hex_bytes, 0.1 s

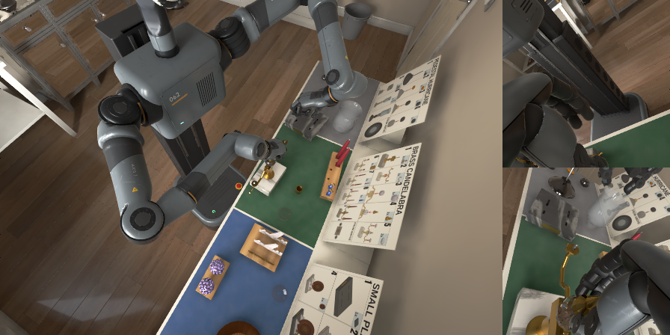R 74 802 452, -1 100 1, 83 0 56, 20, tips 16 27 124, 25 63 125, 6 64 125, -13 40 62. L 208 726 603, 0 100 1, 96 1 -28, 45, tips 17 -16 124, 26 -77 125, 6 -78 125, -13 -40 67. Base. Camera 996, 0 89 45, 100 0 0

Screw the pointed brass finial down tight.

7FF8067F97EC7F6A79F2F8008008008008008008008008008008007F480080080080080080085B800800800800800800800800800800800800800800800
